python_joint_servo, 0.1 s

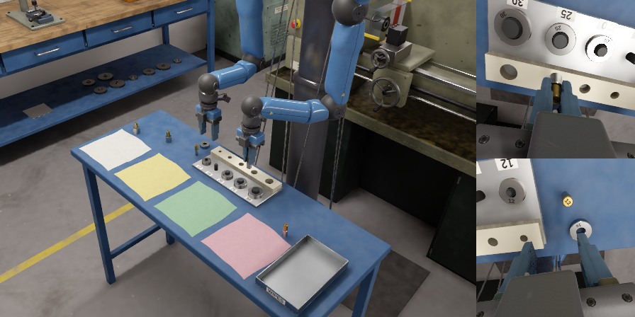R joints -8 -17 121 0 -103 7, 357 -182 93, 0 0 -100, 0 -100 0, 55. L joints -31 -5 112 -1 -106 30, 389 53 105, 0 0 -100, 0 -100 0, 13. Torso joints 816. Base. Camera 1488 920 1141, -62 -52 -59, -66 75 3
right.servo_j([-0.132, -0.292, 2.107, 0.001, -1.790, 0.130])
right.gripper.move(0.055)
left.servo_j([-0.533, -0.081, 1.959, -0.017, -1.856, 0.529])
left.gripper.move(0.013)
torso.move(0.816)
base.move(0.000, 0.000, 0.000)

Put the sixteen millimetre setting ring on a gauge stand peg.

right.servo_j([-0.027, -0.335, 2.119, -0.003, -1.760, 0.024])
left.servo_j([-0.644, -0.061, 1.933, -0.013, -1.851, 0.641])
left.gripper.move(0.000)
